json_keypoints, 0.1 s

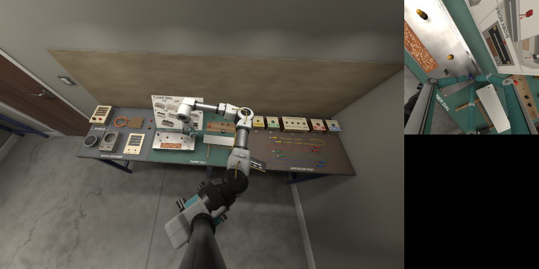R 504 -260 127, -1 -8 -100, -13 -99 8, 23, tips 0 -18 200, 15 9 200, -15 9 199. Base. Head -35 62. Camera 35 -46 1080, 38 -26 -89, -57 -82 0
{"arm": {"points": [505.2, -250.3, 246.3, 506.8, -238.9, 125.0, 501.1, -281.4, 128.5], "thumb": [0.0, -18.4, 199.8], "index": [15.4, 9.1, 199.7], "middle": [-15.1, 8.9, 199.1]}, "base": [0.0, 0.0, 0.000], "head": [-0.606, 1.084]}

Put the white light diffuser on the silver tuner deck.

{"arm": {"points": [502.8, -251.2, 246.3, 504.7, -238.9, 124.9, 497.9, -283.0, 128.5], "thumb": [0.0, -20.8, 199.8], "index": [17.9, 10.6, 199.6], "middle": [-17.6, 10.4, 199.6]}, "head": [-0.603, 1.085]}
